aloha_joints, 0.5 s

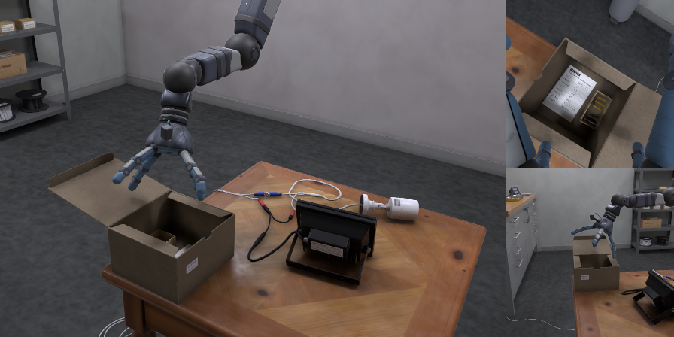R joints 8 22 73 -34 -61 130, 547 38 174, 51 21 -83, -13 -94 -32, 150, tips 0 -112 127, 115 0 129, -1 113 129, -109 5 132. Torso joints 527. Camera 1224 639 678, -78 -45 -44, -52 85 4
[0.134, 0.392, 1.266, -0.600, -1.059, 2.266, 1.00, 0.000, -0.112, 0.127, 0.115, 0.000, 0.129, -0.001, 0.113, 0.129, -0.109, 0.005, 0.132, 0.527]

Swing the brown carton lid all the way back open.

[0.111, 0.331, 1.613, -0.680, -1.234, 2.399, 1.00, 0.000, -0.113, 0.126, 0.114, 0.000, 0.129, -0.001, 0.114, 0.129, -0.114, 0.000, 0.128, 0.528]
